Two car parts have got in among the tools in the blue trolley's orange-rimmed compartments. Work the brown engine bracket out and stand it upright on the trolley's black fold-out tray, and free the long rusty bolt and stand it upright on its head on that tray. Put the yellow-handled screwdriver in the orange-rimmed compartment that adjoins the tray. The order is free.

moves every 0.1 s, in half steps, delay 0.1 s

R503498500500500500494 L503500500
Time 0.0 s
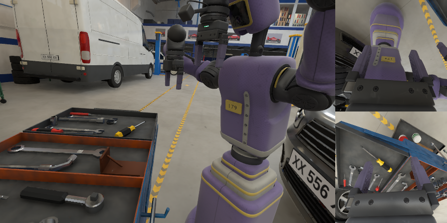C518 R506525409500600500552500415068e509496461 L526502363500600500448500585068e562467322

R477510494500490500500
R438528488500476500491
R414542483500466500500
R407544483499464502494 L503498500
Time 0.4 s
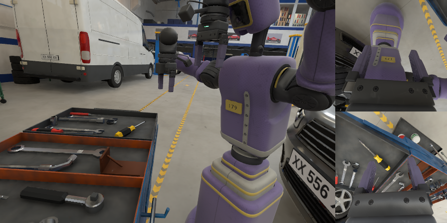C518 R497529407501600500562500421056e507497460 L526502363500600500448500585068e562467322

R407542483499464504500
R410542482499464504494
R408544481500464503500e471494455
R407544483500464503500
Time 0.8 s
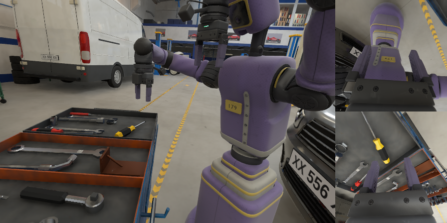C518 R476539403501600500581499441044e502498454 L526502363500600500448500585068e562467322

R432530489499474504500
R472512495499488504500
hold
R503498500
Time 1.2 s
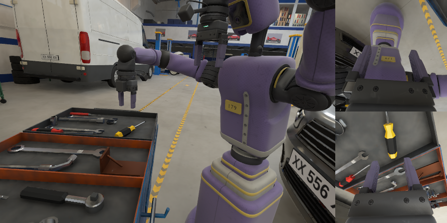C518 R464545401501600501589500455044e497498447 L526502363500600500448500585068e562466322

hold
hold
hold
R506496499
hold
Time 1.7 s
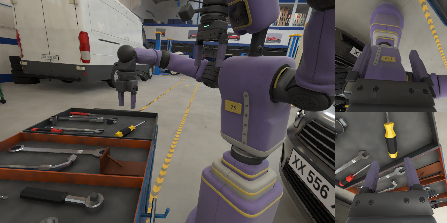C518 R464545401500600500589500455044e498498447 L526502363500600500448500585068e562467322

hold
hold
R503506500e492522494 L503506500e483522493
R501520498e487560494 L501522498e462556485
R501536498e485586494 L500538497501500498500e456576483
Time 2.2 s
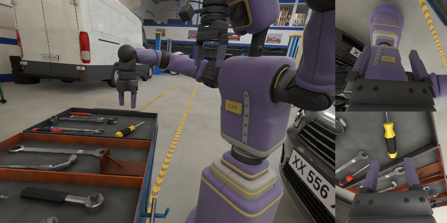C518 R464545401500600500589500455044e497500447 L526502363500600500448500585068e561468322

R503544500e487592494 L496548495502500497500e468570487
R504540501e489586492 L495550494502500497500e480558491
R504528501e488576489 L496538495502500497500e485548494
R503512500e490552486 L500518497
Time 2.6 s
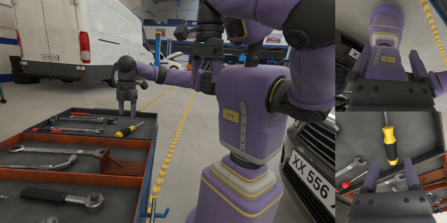C518 R464554401500600500589500455044e495519447 L525513362502600501448500585068e554483318

R503500500e495526489
Re497508493 L504500501
hold
hold
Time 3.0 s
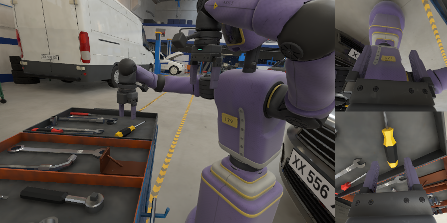C518 R464556401500600500589500455044e494525446 L524515362503600502448500585068e553485318

R500528497
R496556495498498499500
R498556496
R501546498
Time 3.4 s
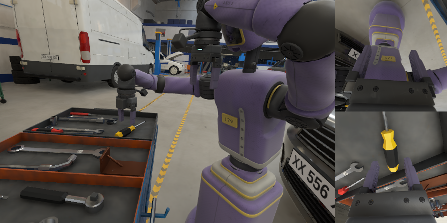C518 R464562401501600500589499455044e494528446 L524515362503600502448500585068e553486318

R503540500
R502534501
R503520500
R503506500
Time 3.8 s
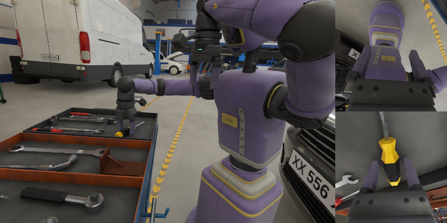C518 R463572400501600500590499456044e495531447 L524515362503600502448500585068e553486318

hold
R503498500500500500460
R503498500500500500460
R503498500500500503460
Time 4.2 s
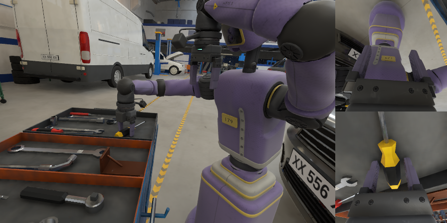C518 R463573400501600500590499456041e495531447 L524515362503600502448500585068e553486318

R503496500500500503466
R503498500500500500500
R503498500
hold
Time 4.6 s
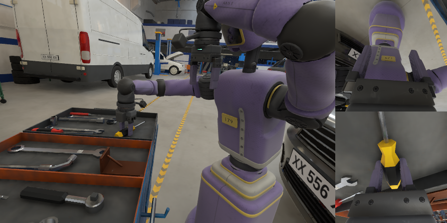C518 R463573400500600500590500456029e495531447 L524515362503600502448500585068e553486318

hold
R505452493
R505416489500498500500
R508434486500484500500
R506470485500470500500
